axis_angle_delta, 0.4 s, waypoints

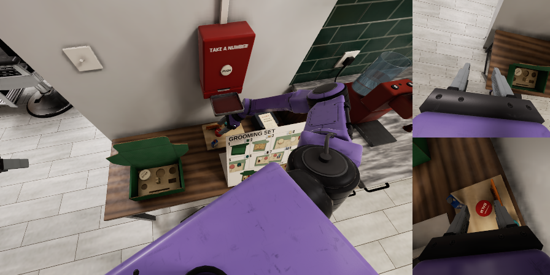R 489 -373 83, 28 50 -82, 87 -50 0, 56. L 572 385 365, 40 -14 -91, -34 -94 0, 50. Base. Head -32 60. Camera 108 -35 830, 43 -27 -86, -53 -85 0

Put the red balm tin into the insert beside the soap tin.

right position: 0.2 0.5 -3.8; rotation: 0.05 -0.95 -0.32 0.1
left position: 0.0 0.0 0.0
base: 0.0 0.0 0.0
head: 0.2 0.0
